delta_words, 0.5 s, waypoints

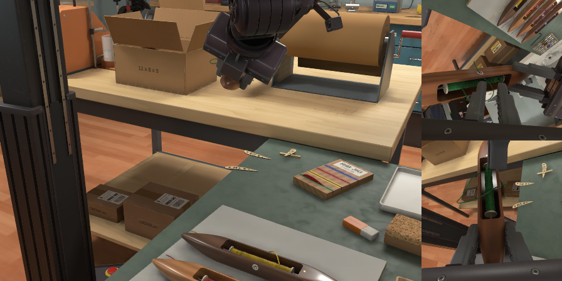R 39 186 724, -11 62 78, 87 43 -21, 34. L 88 161 805, -58 64 -50, 19 -50 -85, 14. Camera 1245, 0 39 92, 100 -1 0

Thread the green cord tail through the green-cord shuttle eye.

R up 1 tipaway 0 close 10 L right 18 down 33 away 6 tipnear 1 cw 2 open 14
